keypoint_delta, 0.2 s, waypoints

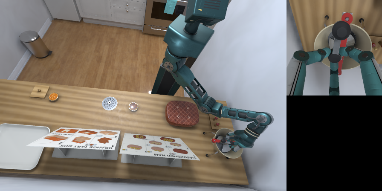R 616 754 100, 9 99 -10, 52 4 85, 18, tips 0 -17 151, 16 9 152, -15 9 151. Base. Camera 980, 10 88 46, 99 -11 0

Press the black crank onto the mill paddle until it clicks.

R542506502476504508491501536t500534476i459476461m541478462 B500500500
